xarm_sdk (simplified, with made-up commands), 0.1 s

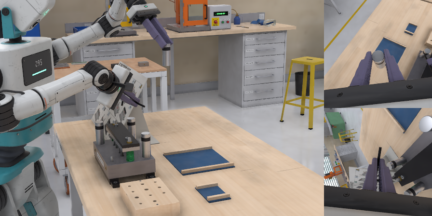R 486 4 230, 18 83 -53, -40 -43 -81, 5. L 554 195 399, 63 -24 -74, -35 -94 0, 29. Base. Camera 954 -1492 636, -23 94 -27, 97 23 -3
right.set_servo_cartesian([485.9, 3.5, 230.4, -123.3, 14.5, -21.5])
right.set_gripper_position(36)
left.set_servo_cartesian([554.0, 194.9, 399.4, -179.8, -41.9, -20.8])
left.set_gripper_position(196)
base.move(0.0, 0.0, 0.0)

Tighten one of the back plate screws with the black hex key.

right.set_servo_cartesian([471.1, 15.8, 234.2, -121.4, 8.4, -14.6])
right.set_gripper_position(3)
left.set_servo_cartesian([553.4, 194.8, 400.8, -179.8, -42.1, -20.9])
left.set_gripper_position(0)
